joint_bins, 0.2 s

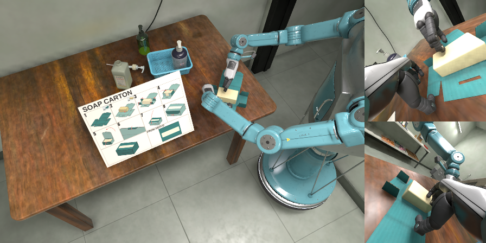R joints 54 21 -44 75 82 -67 -58, 542 -53 37, 3 20 -98, 9 97 20, 37, tips 15 11 113, 15 82 113, 6 44 74. L joints 58 10 -43 55 72 -54 -51, 623 28 11, 9 -18 -98, -40 89 -20, 38, tips 14 -10 113, 15 -83 114, 6 -43 74. Torso joints 242. Base. Camera 483 803 1083, 17 -49 -86, -95 -32 -1

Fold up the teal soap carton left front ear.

128 128 128 128 128 128 128 100 128 128 128 128 128 128 128 128 128 128 129 128 131 127 127 131 93 128 128 128 128 128 128 128 128 128 128 128 128 128
